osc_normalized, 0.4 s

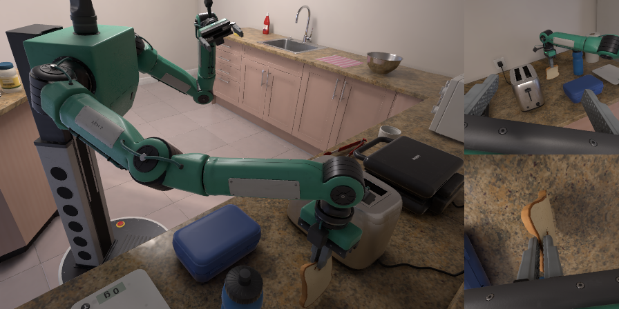R 773 -535 128, 1 0 -100, 70 -71 1, 7. L 489 94 430, 44 -89 -11, -85 -38 -37, 110. Camera 601 -971 648, -5 84 -53, 99 9 5

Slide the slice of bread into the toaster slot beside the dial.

[-0.004, 0.028, 0.096, 0.025, -0.011, -0.103, 0.85, 0.000, 0.000, 0.000, 0.000, 0.000, 0.000, -1.00]
